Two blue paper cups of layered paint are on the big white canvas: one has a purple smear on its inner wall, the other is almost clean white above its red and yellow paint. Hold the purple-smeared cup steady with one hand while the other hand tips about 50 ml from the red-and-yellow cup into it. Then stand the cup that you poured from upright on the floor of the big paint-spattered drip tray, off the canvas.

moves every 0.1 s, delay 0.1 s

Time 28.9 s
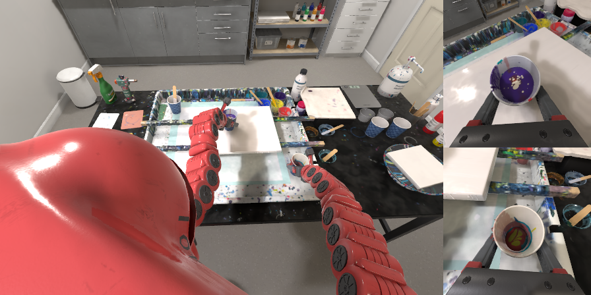C550 R587696386501571570600500498060e576622295 L514676434533570563589500453059e490629341

R499498499501500500511 L502500498500500500521
R499497498e498506497 L502500497
R499492494500500500500e505493495 L500495493
R499485487499500500500e514473496 L496488489
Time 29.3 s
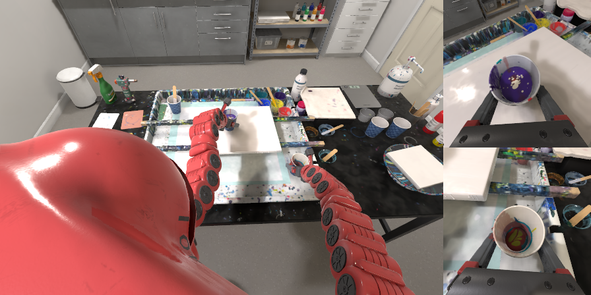C550 R586696386501571571600500499071e576622295 L515676434533571563588500453070e490629341

R498474477497499500500 L491478482500500500500
R498466467495499500509 L487470476
R499461461493499500500 L484462470
R501459458491500500500e503434490 L482454468
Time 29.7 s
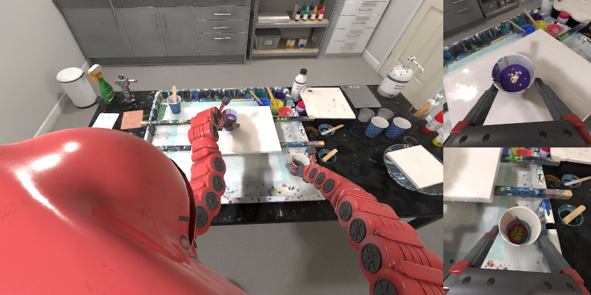C550 R585688381501572569600500499080e581609294 L512670429533570563588500453080e493629337

R502464462490500500500 L482452468
R502471469491500500500 L485453470e514478491
R502481480 L488460476e511479494
R500490488 L491467482
